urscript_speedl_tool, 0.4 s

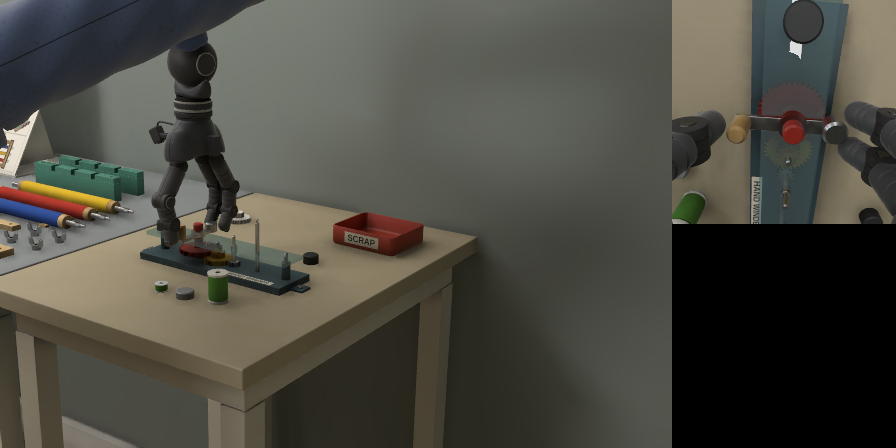R -220 438 1435, 0 100 -1, 54 1 84, 89, tips 0 -56 177, 15 55 178, -15 55 178. Base. Camera 506, 1 29 96, 100 -2 0

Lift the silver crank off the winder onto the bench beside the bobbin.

speedl(in_tool([0.000, 0.001, 0.003, 0.00, 0.00, 0.00]), a=5)
rq_move(152)
set_thumb([0.000, 0.032, -0.015])
set_index([0.000, -0.030, -0.015])
set_middle([0.000, -0.033, -0.016])
set_base([0.000, 0.000, 0.000])
